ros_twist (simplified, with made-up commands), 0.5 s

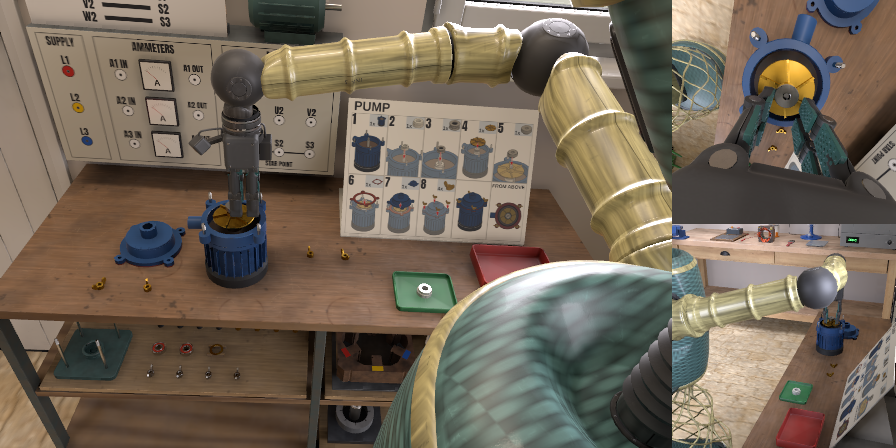R 706 93 166, 0 0 -100, 95 -31 0, 35. Base. Camera -17 257 693, 71 -35 -62, -38 -92 7

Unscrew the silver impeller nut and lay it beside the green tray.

twist: {linear: {x: 0.026, y: 0.089, z: 0.000}, angular: {x: 0.00, y: 0.00, z: 0.00}}
gripper: {position: 0.035}
cmd_vel: {linear: {x: 0.000, y: 0.000}, angular: {z: 0.000}}
